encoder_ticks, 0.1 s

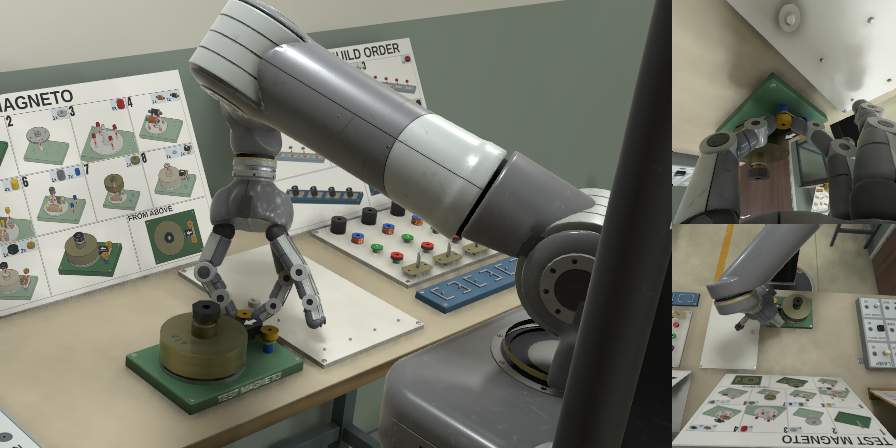R joints -26 69 -60 88 27 107 57, 570 -42 49, -34 28 -90, -75 -66 8, 17, tips 0 -22 176, 30 97 176, 0 18 176, -30 96 176. Torso joints 789. Camera -412 871 778, 62 -68 -40, -70 -71 11
1753,2838,1369,3047,2352,3268,2691,17,0,-22,176,30,97,176,0,18,176,-30,96,176,789

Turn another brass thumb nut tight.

1755,2838,1364,3064,2379,3271,2716,2,0,3,163,30,98,175,0,-18,157,-30,96,176,788
